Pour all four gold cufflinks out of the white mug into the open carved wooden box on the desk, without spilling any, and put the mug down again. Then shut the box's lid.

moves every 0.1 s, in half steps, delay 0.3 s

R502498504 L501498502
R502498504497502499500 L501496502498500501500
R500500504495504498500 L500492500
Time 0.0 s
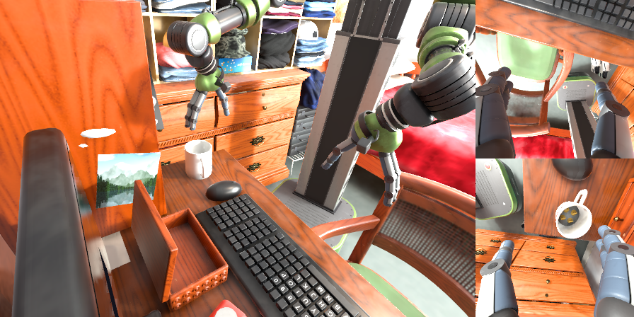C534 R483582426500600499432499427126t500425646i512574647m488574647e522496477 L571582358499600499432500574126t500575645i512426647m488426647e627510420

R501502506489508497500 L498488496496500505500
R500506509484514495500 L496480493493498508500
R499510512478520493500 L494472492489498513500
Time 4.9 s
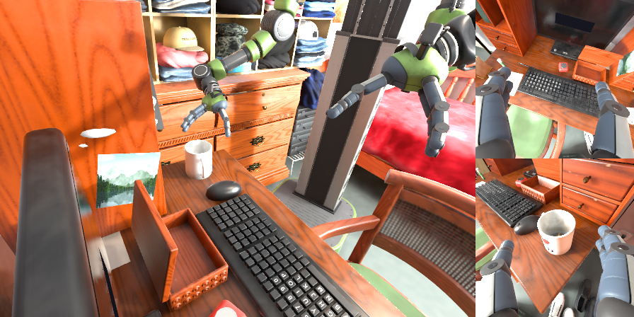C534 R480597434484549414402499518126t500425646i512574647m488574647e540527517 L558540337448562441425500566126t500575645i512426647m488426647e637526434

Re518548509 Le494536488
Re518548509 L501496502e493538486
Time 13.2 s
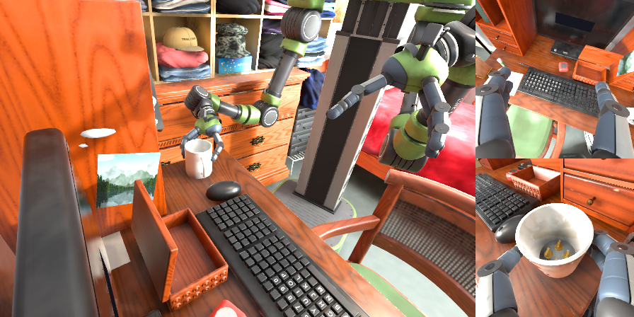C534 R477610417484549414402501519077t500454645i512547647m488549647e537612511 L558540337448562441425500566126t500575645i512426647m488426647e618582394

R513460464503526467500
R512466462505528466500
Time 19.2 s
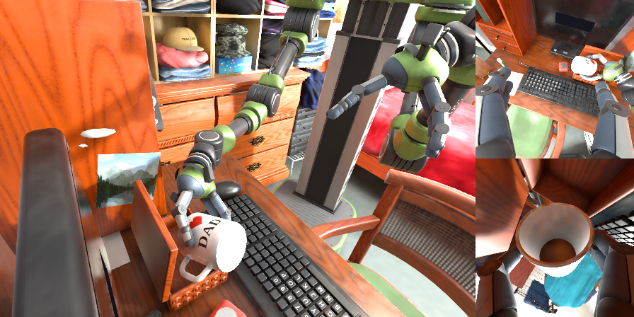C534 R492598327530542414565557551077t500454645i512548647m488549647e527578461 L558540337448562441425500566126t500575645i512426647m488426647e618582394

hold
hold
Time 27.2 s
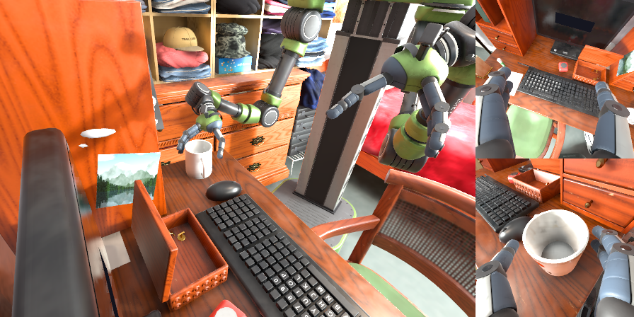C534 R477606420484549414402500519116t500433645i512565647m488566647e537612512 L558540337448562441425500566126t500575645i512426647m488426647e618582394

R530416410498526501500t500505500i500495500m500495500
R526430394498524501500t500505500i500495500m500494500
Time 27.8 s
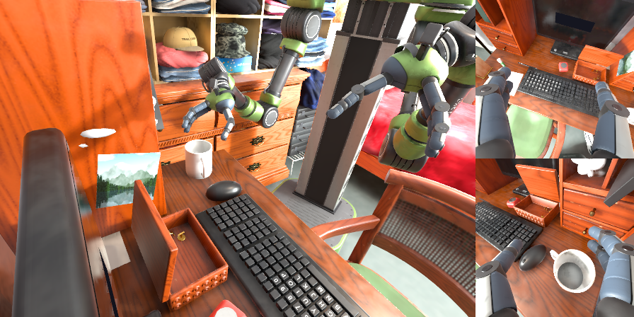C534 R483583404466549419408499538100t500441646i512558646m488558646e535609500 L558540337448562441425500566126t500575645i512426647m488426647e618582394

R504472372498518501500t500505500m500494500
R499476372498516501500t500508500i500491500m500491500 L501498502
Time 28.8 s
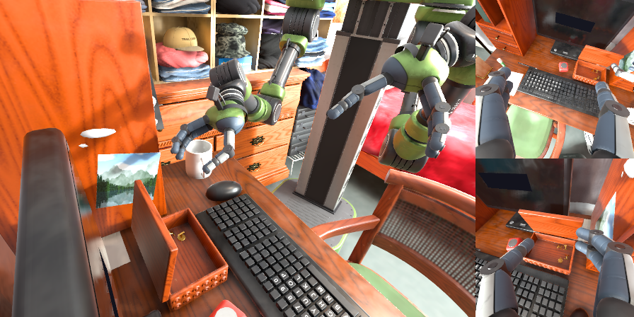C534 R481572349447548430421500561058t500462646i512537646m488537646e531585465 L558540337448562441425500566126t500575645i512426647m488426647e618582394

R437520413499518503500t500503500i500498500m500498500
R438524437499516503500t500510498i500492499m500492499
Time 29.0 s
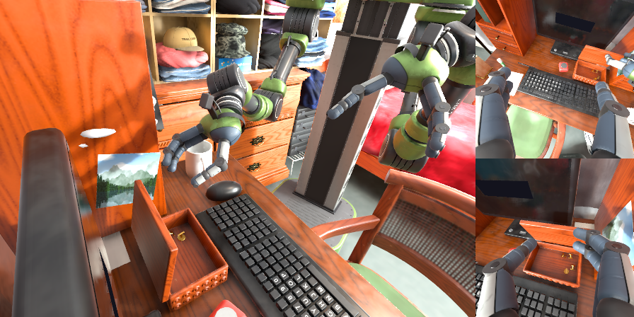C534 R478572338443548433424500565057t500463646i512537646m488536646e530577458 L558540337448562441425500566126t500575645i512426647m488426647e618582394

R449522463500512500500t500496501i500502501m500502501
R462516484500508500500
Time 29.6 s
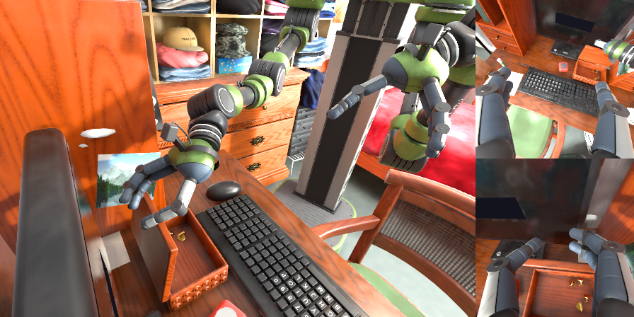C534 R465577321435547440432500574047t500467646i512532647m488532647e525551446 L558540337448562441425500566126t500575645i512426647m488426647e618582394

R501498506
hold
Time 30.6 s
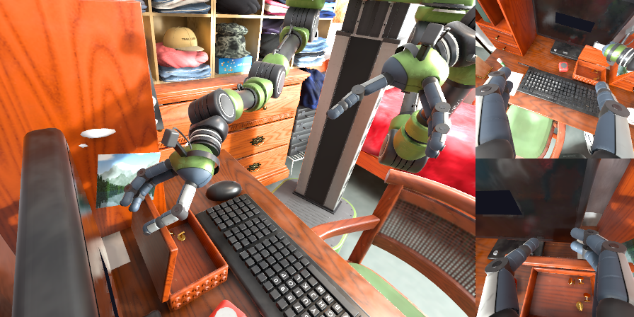C534 R467580324435548441432499574050t500466646i512533647m488533647e528561449 L558540337448562441425500566126t500575645i512426647m488426647e618582394

R555552541503500494500
R551560539505500493500
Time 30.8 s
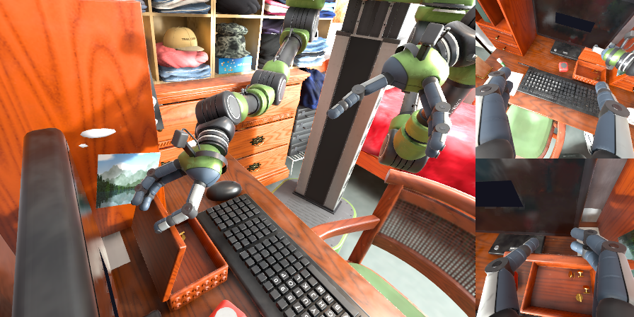C534 R470581326435549441432499574050t500466646i512533647m488533647e529565451 L558540337448562441425500566126t500575645i512426647m488426647e618582394

R547562534
R543564532504500495500
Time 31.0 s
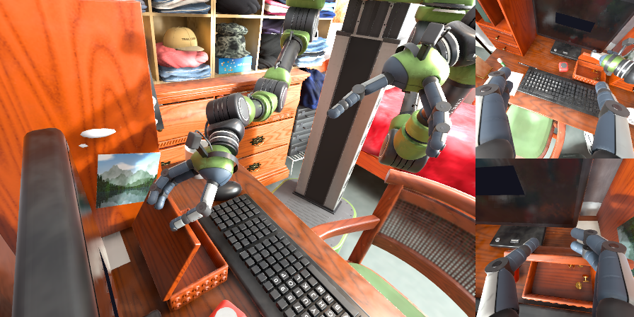C534 R477585330436551442432499574050t500466646i512533647m488533647e534575455 L558540337448562441425500566126t500575645i512426647m488426647e618582394

R533558525503500494500
R526550520503500494500
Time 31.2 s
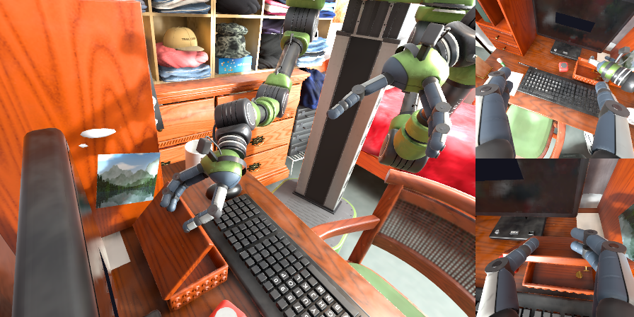C534 R481590333437553443432500574050t500466646i512533647m488533647e536580458 L558540337448562441425500566126t500575645i512426647m488426647e618582394

R516538514
R512528510
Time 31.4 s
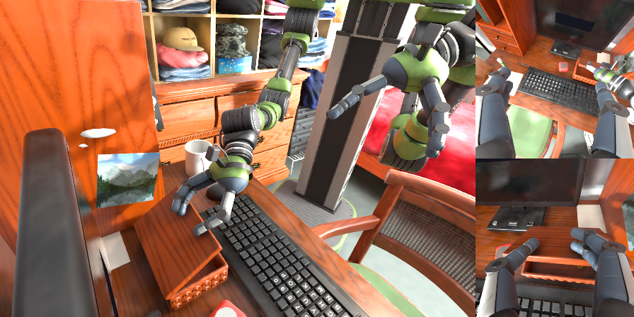C534 R485596336438554444432499574050t500466646i512533647m488533647e538584460 L558540337448562441425500566126t500575645i512426647m488426647e618582394

R505518506502500499500
R505510504
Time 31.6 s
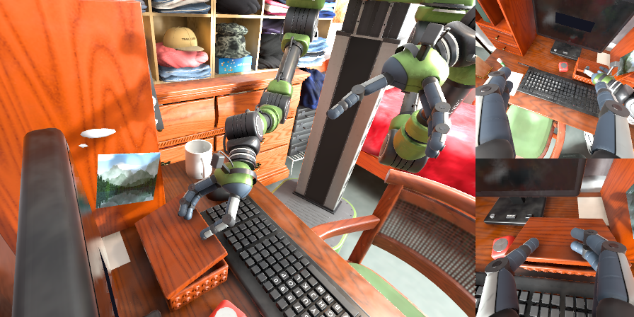C534 R487600337439556444432500574050t500466646i512533647m488533647e539585462 L558540337448562441425500566126t500575645i512426647m488426647e618582394

R502506504
R502504504
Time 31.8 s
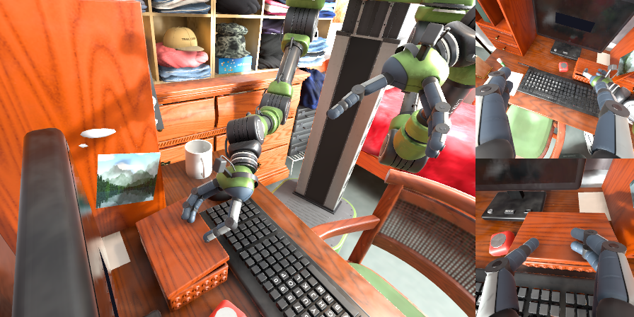C534 R487603338439556444432500574050t500466646i512533647m488533647e539586462 L558540337448562441425500566126t500575645i512426647m488426647e618582394

R502504504
R502502504
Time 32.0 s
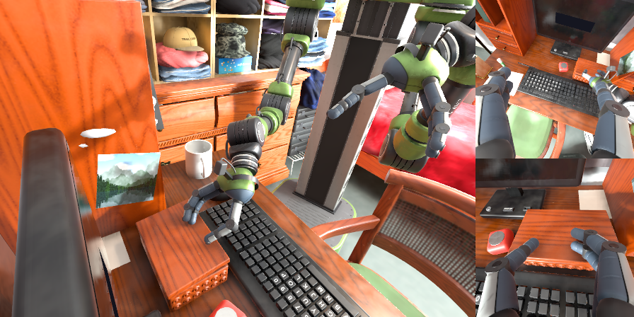C534 R488603338439557445432500574050t500466646i512533647m488533647e539586462 L558540337448562441425500566126t500575645i512426647m488426647e618582394

R502504504
hold
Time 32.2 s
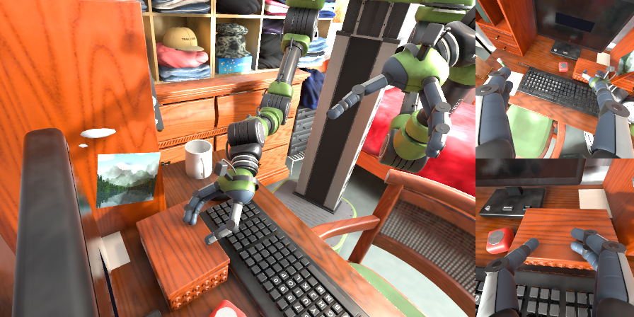C534 R488604338439557445432499574050t500466646i512533647m488533647e539586462 L558540337448562441425500566126t500575645i512426647m488426647e618582394

R502504504
hold
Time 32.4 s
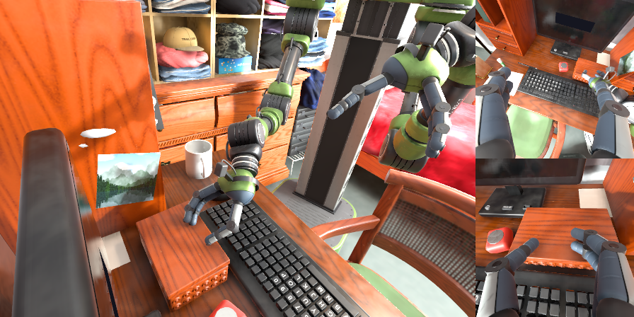C534 R488605338439557445432499574050t500466646i512533647m488533647e539587462 L558540337448562441425500566126t500575645i512426647m488426647e618582394

R502504504
R501504502
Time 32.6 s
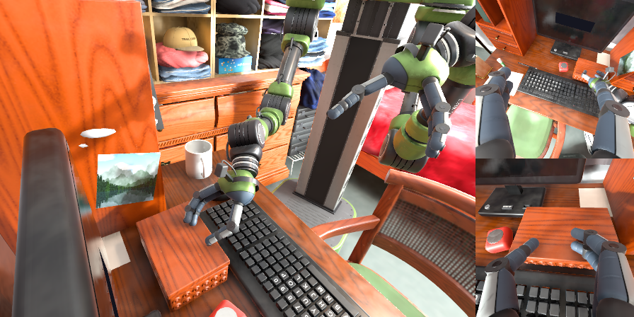C534 R488605338439557445432499574050t500466646i512533647m488533647e539587463 L558540337448562441425500566126t500575645i512426647m488426647e618582394

R501504502
R502504504
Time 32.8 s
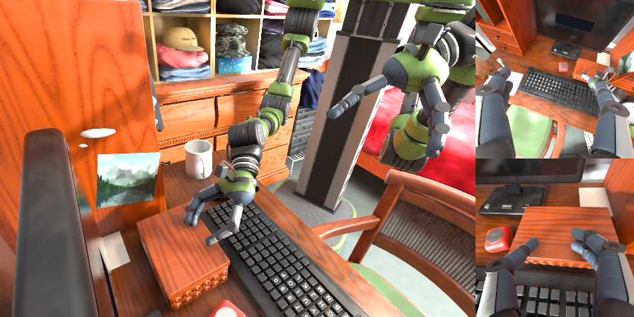C534 R488605338439557445432499574050t500466646i512533647m488533647e540587463 L558540337448562441425500566126t500575645i512426647m488426647e618582394

R500506504
hold
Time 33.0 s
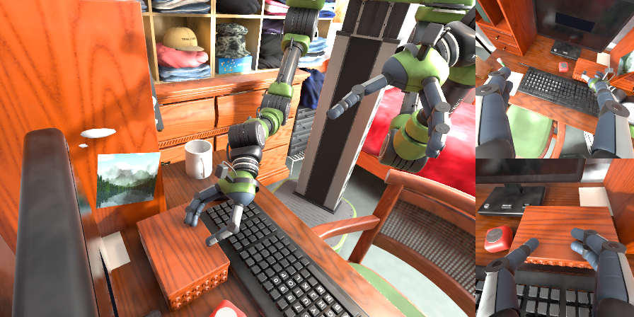C534 R488606338439557445432499574050t500466646i512533647m488533647e540587463 L558540337448562441425500566126t500575645i512426647m488426647e618582394

hold
R502496504
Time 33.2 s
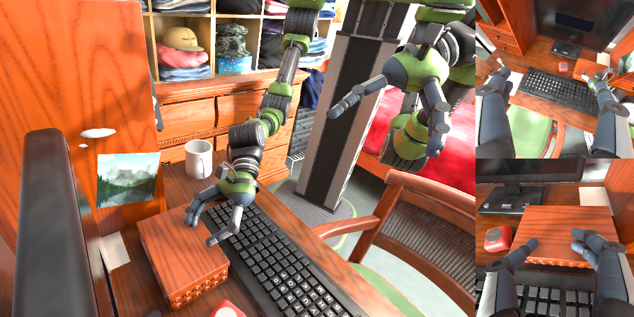C534 R488606338439557445432499574050t500466646i512533647m488533647e540587463 L558540337448562441425500566126t500575645i512426647m488426647e618582394

R503486505
R510466511
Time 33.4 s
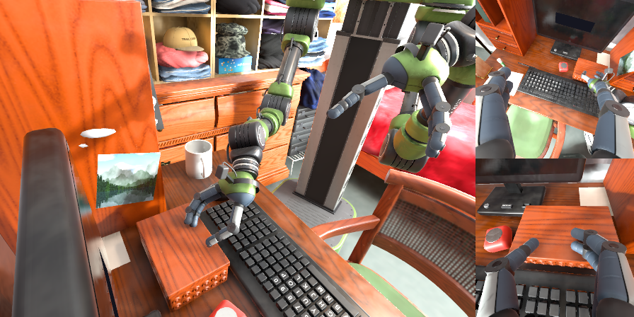C534 R488606338439556444432499574050t500466646i512533647m488533646e540587463 L558540337448562441425500566126t500575645i512426647m488426647e618582394

R518446518t500496500i500504500m500504500
R532434531t500488500i500512500m500512500
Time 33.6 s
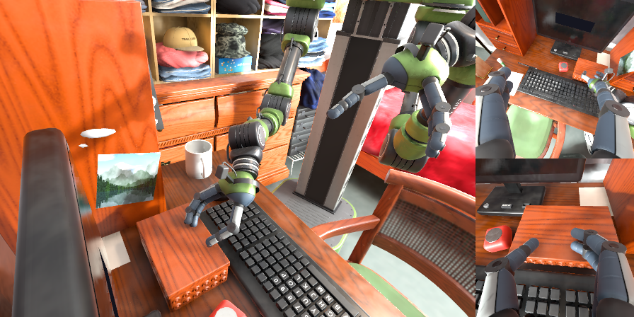C534 R489606338439557445432499574050t500466646i512533647m488533647e540587463 L558540337448562441425500566126t500575645i512426647m488426647e618582394

R541432540t500480500i500520500m500520500
R547434548t500475500i500525500m500525500
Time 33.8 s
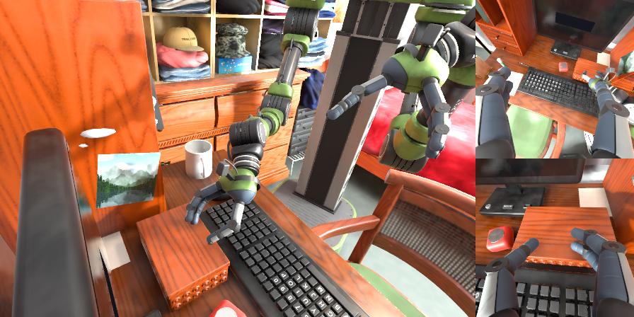C534 R489603339439557445432499574050t500466646i512533647m488533647e540587463 L558540337448562441425500566126t500575645i512426647m488426647e618582394

R551440550t500475500i500527500m500527500
R551448550t500479500m500522500
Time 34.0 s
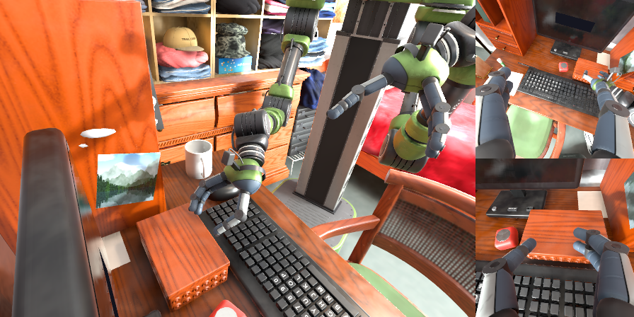C534 R493596342439557444432500573071t500455646i512543647m488543647e542590465 L558540337448562441425500566126t500575645i512426647m488426647e618582394

R547456548t500486499i500514499m500514499
R537466537
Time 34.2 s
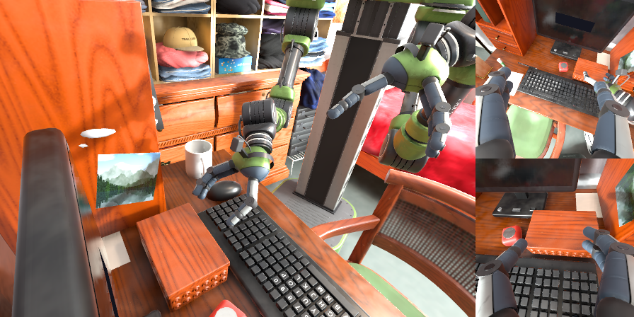C534 R497591346439557444432500573104t500439646i512560648m488560647e544592467 L558540337448562441425500566126t500575645i512426647m488426647e618582394

R527478526
R515488515
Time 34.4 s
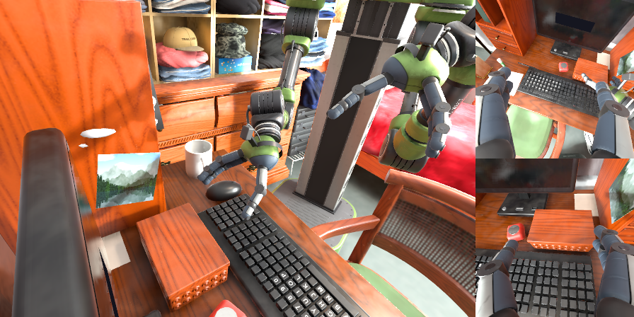C534 R502587350439557444432500573126t500427646i512571647m488573647e546594468 L558540337448562441425500566126t500575645i512426647m488426647e618582394

hold
hold
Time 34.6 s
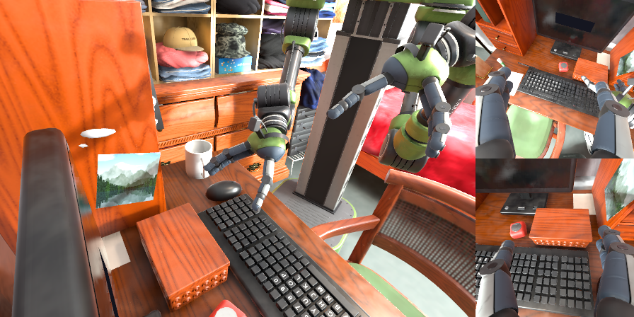C534 R504585353439557444432500574126t500425646i512574647m488574647e547595469 L558540337448562441425500566126t500575645i512426647m488426647e618582394

hold
hold
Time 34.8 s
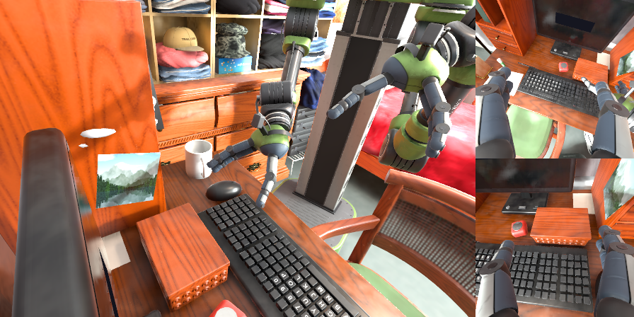C534 R505584353439557444432500574126t500425645i512575647m488574647e547596470 L558540337448562441425500566126t500575645i512426647m488426647e618582394

hold
R499498503
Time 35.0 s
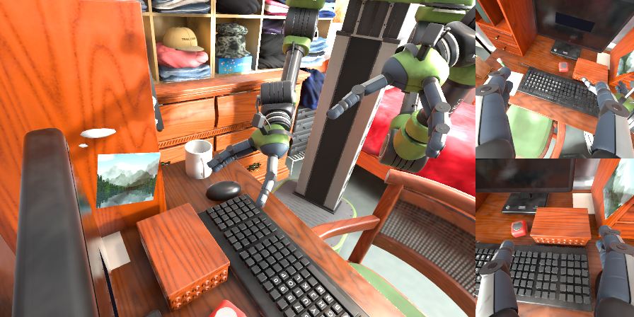C534 R505584353439557445432500574126t500425645i512575647m488574647e547596470 L558540337448562441425500566126t500575645i512426647m488426647e618582394

hold
hold
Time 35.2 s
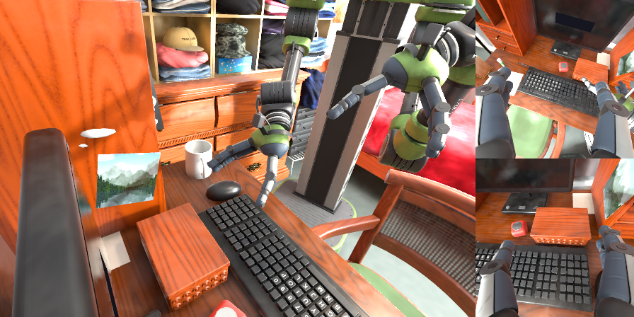C534 R505584353439557445432499574126t500425645i512575647m488574647e547596470 L558540337448562441425500566126t500575645i512426647m488426647e618582394

hold
hold
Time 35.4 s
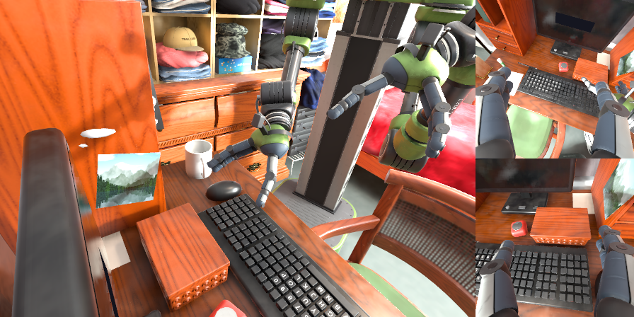C534 R505584353439557445432499574126t500425645i512575647m488574647e547596470 L558540337448562441425500566126t500575645i512426647m488426647e618582394

hold
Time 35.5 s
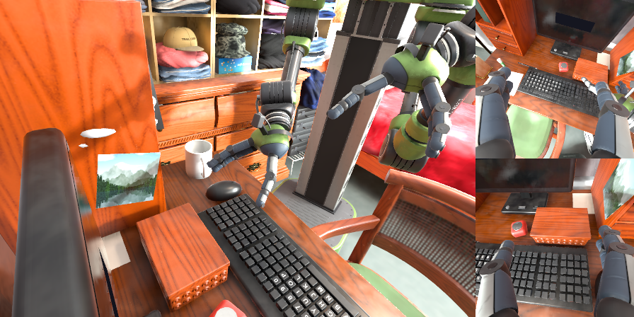C534 R505584353439557445432499574126t500425645i512575647m488574647e547595470 L558540337448562441425500566126t500575645i512426647m488426647e618582394

hold
hold
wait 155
done
